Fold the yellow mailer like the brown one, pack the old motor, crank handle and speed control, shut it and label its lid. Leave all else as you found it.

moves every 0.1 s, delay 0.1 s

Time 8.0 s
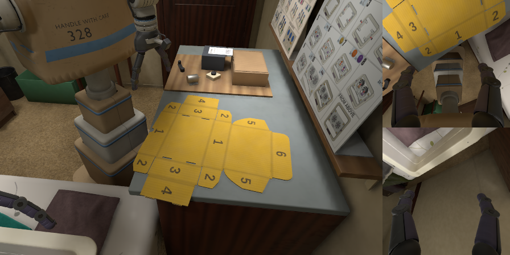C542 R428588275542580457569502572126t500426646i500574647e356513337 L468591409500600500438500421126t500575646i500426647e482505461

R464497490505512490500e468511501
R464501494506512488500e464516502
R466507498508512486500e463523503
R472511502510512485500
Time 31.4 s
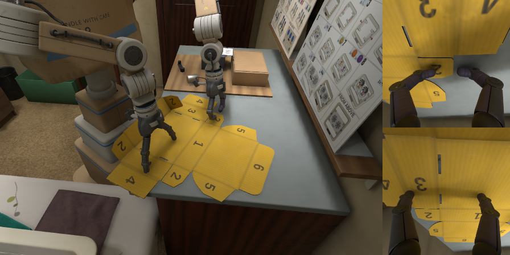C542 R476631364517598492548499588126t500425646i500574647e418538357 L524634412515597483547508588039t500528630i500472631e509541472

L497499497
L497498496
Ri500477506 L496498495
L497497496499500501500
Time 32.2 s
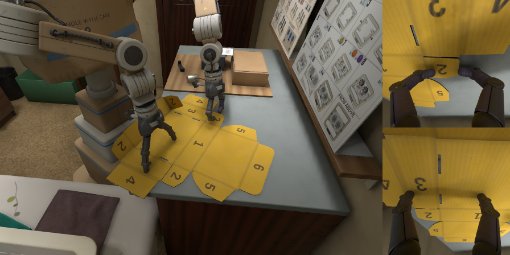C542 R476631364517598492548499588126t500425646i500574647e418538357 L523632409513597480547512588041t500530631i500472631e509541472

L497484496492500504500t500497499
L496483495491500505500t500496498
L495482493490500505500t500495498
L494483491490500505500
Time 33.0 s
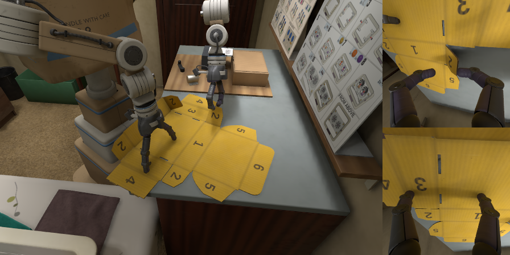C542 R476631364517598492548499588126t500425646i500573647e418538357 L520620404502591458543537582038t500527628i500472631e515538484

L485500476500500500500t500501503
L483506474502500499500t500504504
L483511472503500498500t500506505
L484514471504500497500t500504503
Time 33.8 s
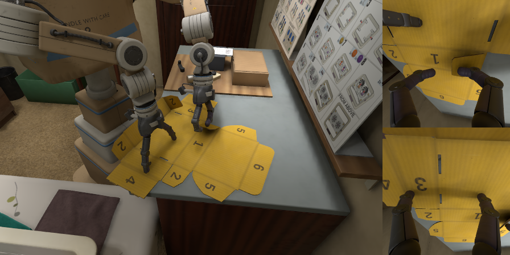C542 R476631364516598492548500588126t500425646i500574647e418538357 L509627384505594467545527585040t500529632i500472631e497543458

hold
hold
hold
R493500501t500513501i500482501 L499494501500501500500t500507506i500488511
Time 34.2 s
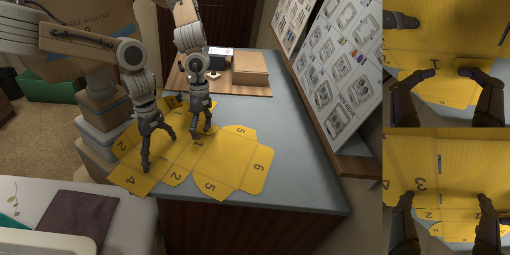C542 R476631364517598491548500588126t500425646i500574647e418538357 L509631382508595471545522586040t500529630i500472631e490546453

R493490501497498503500t500512500i500486500 L499487501501501501500t500519515i500480515
R495481501t500499500 L500483502t500536514i500469513
R496475503498499501500t500490499i500492499 L499483504501500501500t500549505i500468507
R496474503499500500500i500490499 L500484506501500501500t500541497
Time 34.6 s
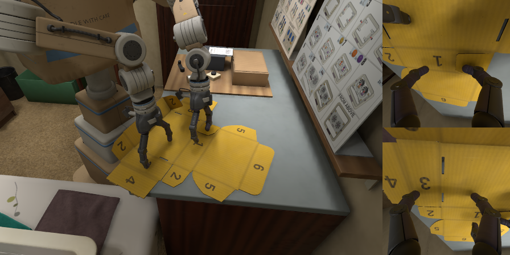C542 R475627364515598491547501588108t500435647i500559647e417535357 L508626381507596472546522586078t500546644i500451645e490544453

R496474503501500500500i500489500 L501483505501500501500t500520494i500486500e498488499
R496475502i500488498 L501484507t500498501
R495476502501500500500i500488493 L500487511t500491504i500498499
R494481503503501499500i500487488 L501489514t500490504
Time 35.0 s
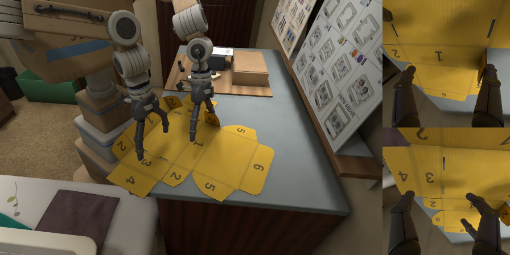C542 R473616365515598491547501588105t500426646i500547646e415528356 L509620383506596474546521586126t500584642i500426647e491538454

R493485503505502499500i500488486 L501489515
R491489503506502500500t500502500i500492493 L501489515
R490492502506502500500t500516503i500491500 L501489515
R490494503507502499500t500509500i500498498 L499491515501500500500
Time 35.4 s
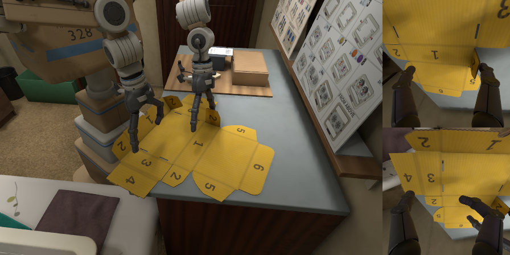C542 R471610366516599497549495587088t500426646i500531632e411525352 L510616388506596473546521586126t500575646i500427646e497534460

R490496503508503499500t500516499 L498493514502500500500
R489498503508503499500t500514498i500501497 L496494514502500499500
R488499503508503499500t500516499i500500499 L493494515502500499500
R488498503508503499500t500514494 L493495515503500499500
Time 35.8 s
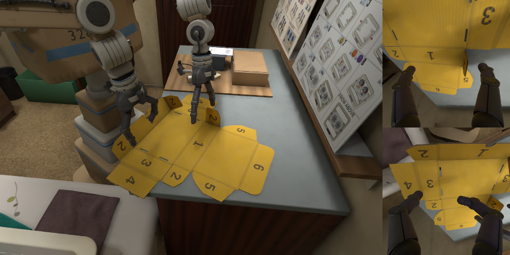C542 R467608367518598507552485584066t500446646i500528631e404526346 L509613394507597475546519587126t500575646i500426646e501530464

R488498503508503499500t500512491 L493496514503500499500
R488499503508503499500t500507492 L493496514503500499500
R488499504508503499500t500511489 L491497513504500498500
R488499504508503499500t500513496i500490497 L489498512505500498500
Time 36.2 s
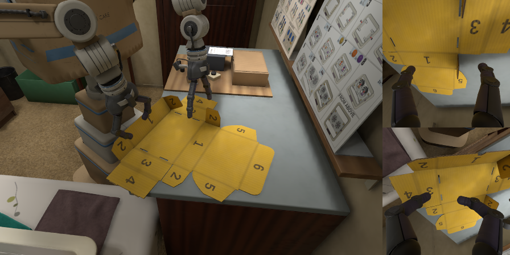C542 R462608368520596518555474579049t500462638i500528631e397529341 L507611400509597479546515587126t500575646i500426646e503528467

R488500503508503500500t500498501i500499500 L488499510505500498500
R488500503508503499500t500498499i500502501 L488500510505500497500e491495492
R488499503508503499500t500499495 L488501510505500497500e488490491
R487499504507503499500t500504495 L488502510505500498500
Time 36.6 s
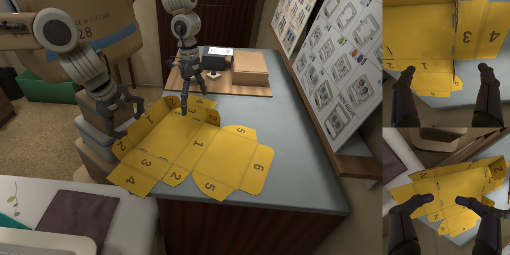C542 R457608369522593528558464573042t500467635i500525630e390532336 L502611404513598486547507588126t500575646i500426646e500526465

R488499504507503499500t500503498i500501500 L490503509504500498500
R488500504508503499500t500501499i500499499 L493508507
R488499504508503499500t500501500i500500499 L497513504
R488499504508503499500i500501500 L498515503
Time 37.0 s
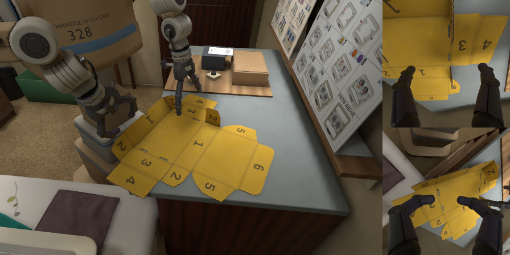C542 R452608371525589537561455566040t500471630i500528631e381536333 L498613407516598491547500588126t500575646i500426646e498525462

R488500504508502499500i500501500 L498515503
R488499504508502499500 L497515503
R488499504508503500500 L498515503
R488499504508503499500 L499519502
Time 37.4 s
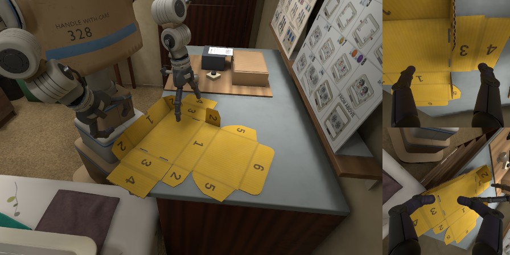C542 R447608372528584547563447557040t500471630i500528630e373540330 L497620408515598491547500588126t500575646i500426646e498529461

R489500504507503499500 L499523502
R493499502505502499500 L499521501500500500500
L500515502
L501507502
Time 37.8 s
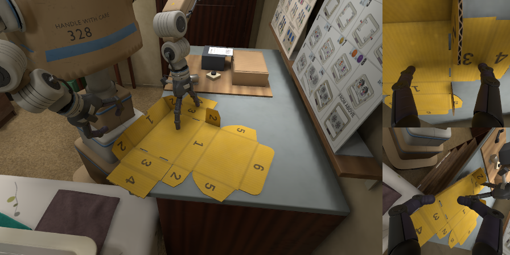C542 R442609373531578554564441549040t500471630i500528630e366543329 L497630408515598492547500588126t500575646i500426646e498536460

R500499502 L500503502
hold
Li500500501
hold
hold
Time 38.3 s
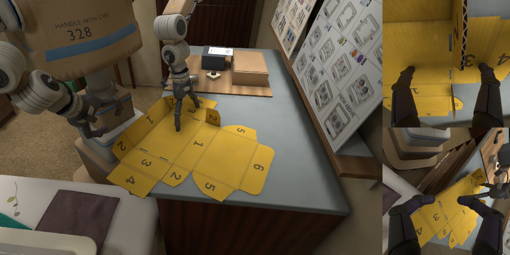C542 R442609373531578554564441549040t500471630i500528630e366543329 L497631408515598492547500588126t500575646i500426646e498537460

R501498502 Lt500499500
R502499502
R502499502
hold
hold
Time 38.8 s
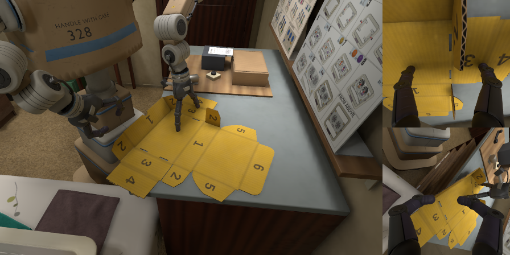C542 R443609373531578554564441549040t500471630i500528630e367543329 L497631408515598491547500588126t500575645i500426647e498537460

R500502501 Lt500498501
R500522501e506508499
R501540499
R509534490499498500500
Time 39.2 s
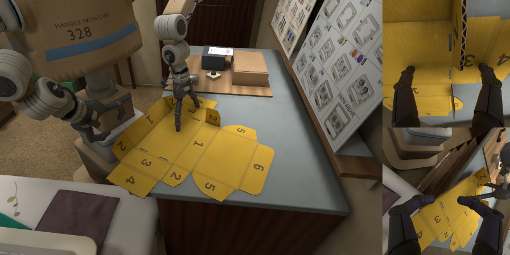C542 R443615373531578554564441549040t500471630i500528630e368544330 L497631408515598492547500588126t500575646i500426647e498537460

R520516482497496499500 Lt500498501
R528501486494496498500
R532493494491497497500 Li500501499
R527493502489498499500
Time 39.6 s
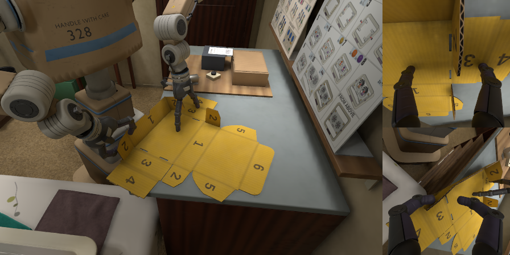C542 R452622367530580551560442555040t500471630i500528630e377548331 L497631408515598492547500588126t500575646i500426647e498537460

R520495508489499501500t500501500
R517497511489499502500 Lt500497502
R515498512489498503500 Li500501501
R513500513490498503500t500502499
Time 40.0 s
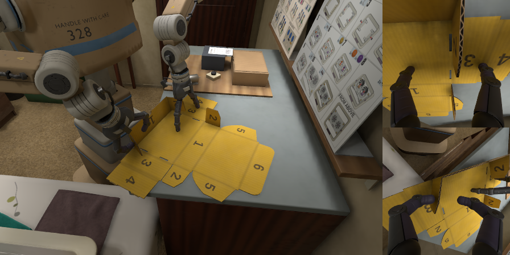C542 R461621369527588539560453565041t500471630i500528630e388544335 L497631408516598492547500588126t500575646i500426645e498537460

R511501514491497503500 L500503502
R509502515491497504500e528490516
R508503517491496504500 Li500502501
R506506523489494506500t500501500 Lt500498500
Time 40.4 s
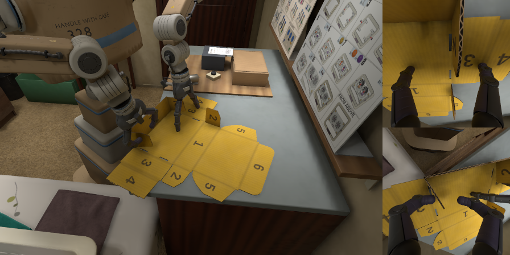C542 R466622375521594527559466573040t500472630i500528630e400540341 L497631408516598492547500588126t500575647i500425646e498537459

R502509529488492508500 Li500502501
R497511529490491507500 Li500503502
R493512525493491505500
R490510519496491502500
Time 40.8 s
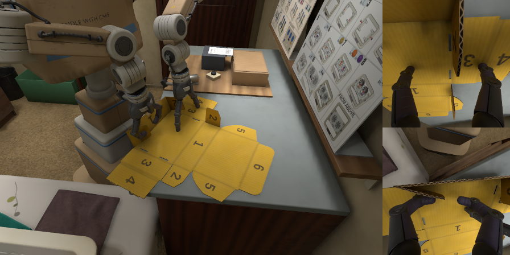C542 R466627385509599514552483584039t500472630i500528630e414538352 L497631408516598492547500588126t500574646i500425646e498537459

R490508514498491500500t500500501
R493505508500495500500
hold
hold
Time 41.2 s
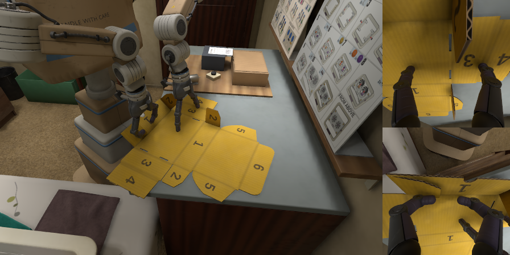C542 R463630390506599512543486589039t500473629i500528630e417539355 L497631408515598492547500588126t500575646i500425647e498537460

Lt500497501i500504501
Rt500499502
hold
Li500504502
R499497501500500501500 Lt500497502
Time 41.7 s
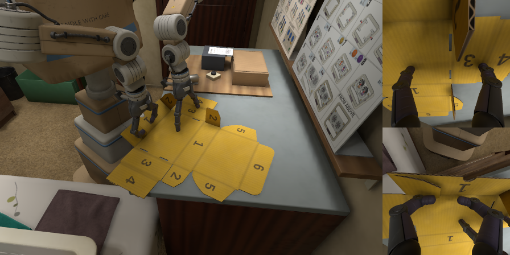C542 R463630390506599512543486589039t500472629i500528630e417539355 L497631408515598492547500588126t500575646i500425646e498537460

R499481499499501505500t500499502
R497466497497503508500e507474514
R482470503497503507500e500469508 Lt500497501
R468486511497501504500t500500499
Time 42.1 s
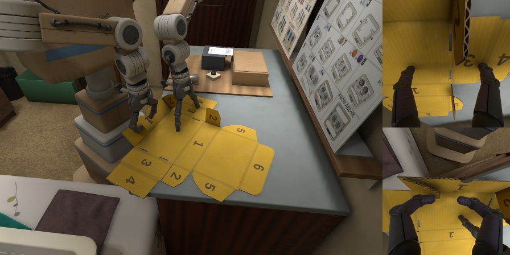C542 R462622389500600510546491589040t500471631i500528630e418533358 L497631408515598492547500588126t500575646i500426647e498537460

R468510508496500503500
R481525502496500503500 Lt500497501i500505502
R506515492497500502500
R524494486499500501500
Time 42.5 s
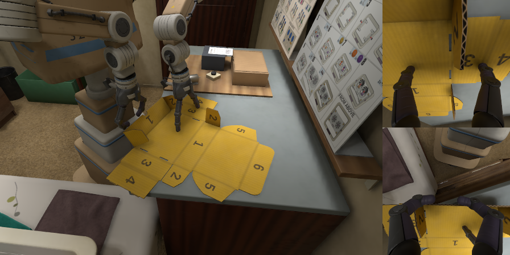C542 R451625391495600504547499588040t500471630i500528630e417532357 L497631408516598492547500588126t500575646i500425647e498537460

R515476489503500499500
R498467493505500497500
R498473481503500495500
R507484467501500494500
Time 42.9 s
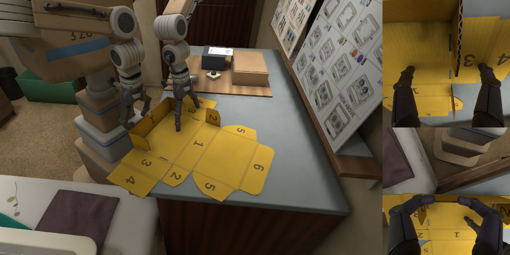C542 R456618386496600507547495588040t500471630i500528630e415528356 L497631408515598492547500588126t500575646i500425647e498537459

R512493459499500494500e486494488 Li500506501
R514497457498501494500 Lt500496501
R516500457497501494500
R519504459497501494500
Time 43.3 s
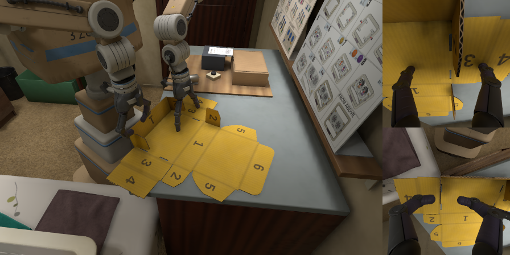C542 R461613370505600507547491588040t500471630i500528630e408525350 L497631408515598492547500588126t500575646i500426646e498537460

R524510464497500494500 Li500506503
R528516468497500494500 Lt500495502
R530519473497501494500
R532521475497501493500
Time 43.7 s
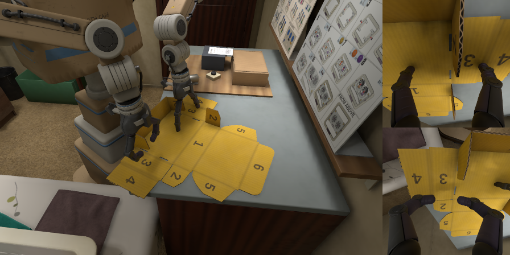C542 R471618353513599504546490588040t500471630i500528630e410530350 L497631408515598492547500588126t500575645i500425646e498537460

R532521476497501493500
R529520478497501494500 Lt500495503
R518512487 Li500507503
R507503497499500498500
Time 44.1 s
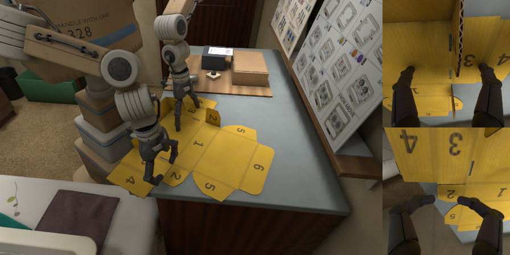C542 R485627341521598501547489588040t500471630i500528630e419541357 L497631408515598492547500588126t500575646i500426646e498537460

R501500502
R499499503499500499500
Lt500495501
hold
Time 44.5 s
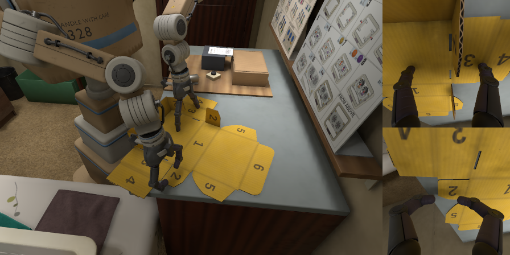C542 R486628340523597500546489588040t500471630i500528630e420543359 L497631408516598492547500588126t500575647i500426647e498537460

hold
Li500507502
hold
R497499502
hold
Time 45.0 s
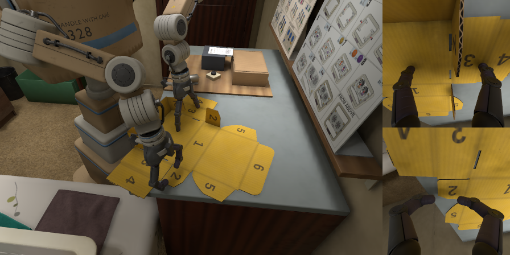C542 R487628340523597499546489588040t500471630i500528630e420542359 L497631408515598492547500588126t500575646i500426646e498537460

hold
R499498501
Lt500494502
R499504502
R499514502499500501500
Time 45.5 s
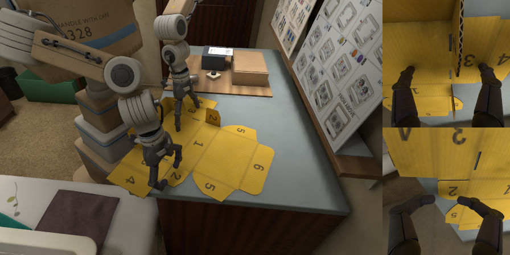C542 R486628340523597499546489588040t500471630i500528630e419542358 L497631408515598492547500588126t500575646i500426646e498537460

R499517502498500501500 Li500508503
R499511503
R500504503
R500500504
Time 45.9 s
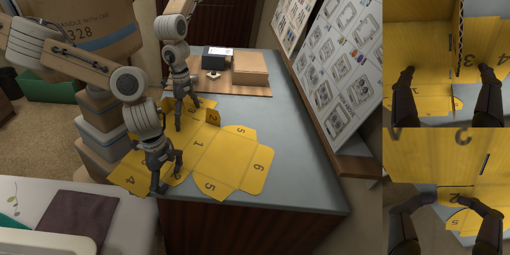C542 R486634340522597498546491588040t500472630i500528630e421546360 L497631408515598492547500588126t500575646i500425646e498537460

R501500506
R502500508
R502499508501500499500 Lt500494503
R500497506502500499500t500501501
